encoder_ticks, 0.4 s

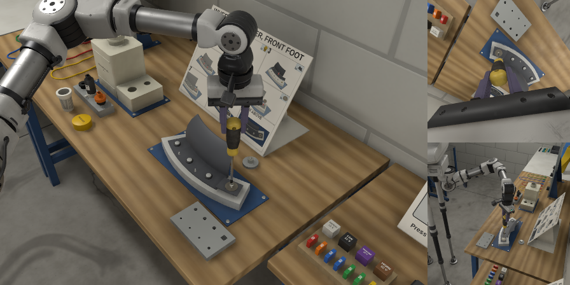R joints -15 110 87 96 70 91 -112, 659 -299 231, 1 0 -100, -50 87 0, 31. Torso joints 682. Base. Camera 1 -598 814, 67 35 -66, 46 -89 0
1880,3299,3037,3142,2847,3083,776,31,682,0,0,2048

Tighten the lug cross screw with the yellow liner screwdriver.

1879,3287,3037,3147,2856,3082,513,22,682,0,0,2048
